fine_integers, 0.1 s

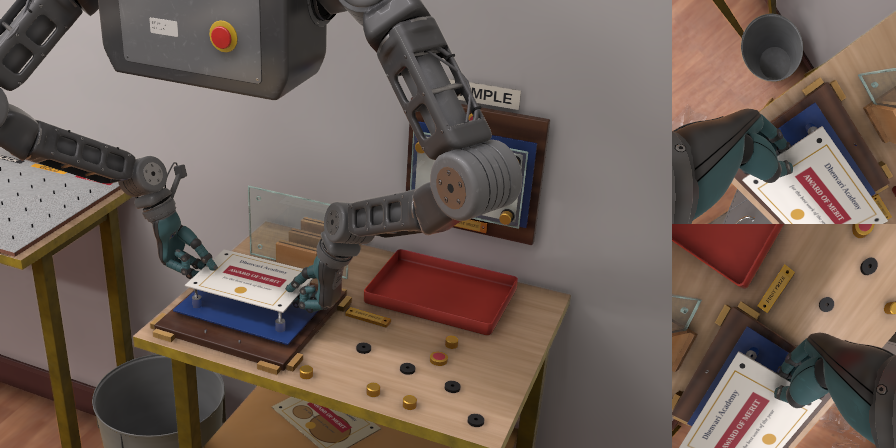R 83 -86 85, 3 88 -47, -3 -47 -88, 0, tips 15 39 124, 24 54 125, 7 54 126, -10 42 56. L 89 103 84, 0 -90 -44, -3 -44 90, 0, tips 15 -41 124, 25 -55 126, 6 -55 126, -10 -43 55. Base. Camera -1231 -764 1025, 80 36 -47, 42 -91 1
8256,-8586,8450,-20649,466,-162,0,1534,3944,12410,2424,5356,12490,689,5381,12554,-986,4227,5648,8917,10288,8427,20274,-259,206,0,1482,-4117,12393,2479,-5474,12553,605,-5461,12574,-994,-4329,5543,0,0,0

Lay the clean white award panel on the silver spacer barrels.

8118,-8658,8157,-20596,623,103,0,1734,5244,11910,2252,4702,12232,536,4525,12098,-986,4327,5548,8898,10292,8119,20331,-98,-54,0,1573,-5442,11889,2173,-4584,12194,574,-4564,12103,-991,-4284,5581,2,9,0
